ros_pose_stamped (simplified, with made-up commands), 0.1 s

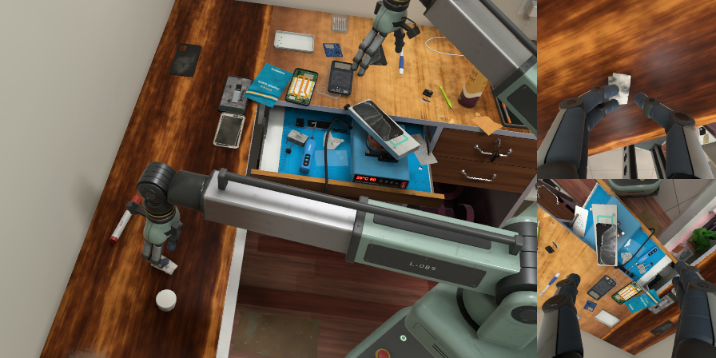R 627 -94 276, 0 0 -100, 0 100 0, 126, tips 0 -75 146, 12 74 147, -12 74 147. L 592 557 43, 0 -2 -100, 36 -93 2, 21, tips 0 20 145, 12 -18 146, -12 -18 146. Camera -1 872 1086, 45 -46 -76, -63 -77 9
right_pose: {position: {x: 0.6273, y: -0.0944, z: 0.2765}, orientation: {x: 0.000, y: 1.000, z: -0.001, w: 0.001}}
right_gripper: {position: 0.1261}
right_thumb: {thumb_x: 0.0000, thumb_y: -0.0749, thumb_z: 0.1456}
right_index: {index_x: 0.0115, index_y: 0.0736, index_z: 0.1467}
right_middle: {middle_x: -0.0115, middle_y: 0.0736, middle_z: 0.1467}
left_pose: {position: {x: 0.5921, y: 0.5572, z: 0.0430}, orientation: {x: 0.983, y: 0.182, z: 0.001, w: 0.009}}
left_gripper: {position: 0.0211}
left_thumb: {thumb_x: 0.0000, thumb_y: 0.0199, thumb_z: 0.1454}
left_index: {index_x: 0.0115, index_y: -0.0183, index_z: 0.1462}
left_middle: {middle_x: -0.0115, middle_y: -0.0182, middle_z: 0.1464}

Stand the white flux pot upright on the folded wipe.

right_pose: {position: {x: 0.6273, y: -0.0944, z: 0.2765}, orientation: {x: 0.000, y: 1.000, z: -0.001, w: 0.000}}
left_pose: {position: {x: 0.5867, y: 0.5610, z: 0.0499}, orientation: {x: 0.983, y: 0.183, z: 0.000, w: 0.009}}
left_gripper: {position: 0.0379}
left_thumb: {thumb_x: 0.0000, thumb_y: 0.0319, thumb_z: 0.1454}
left_index: {index_x: 0.0115, index_y: -0.0313, index_z: 0.1462}
left_middle: {middle_x: -0.0115, middle_y: -0.0312, middle_z: 0.1464}
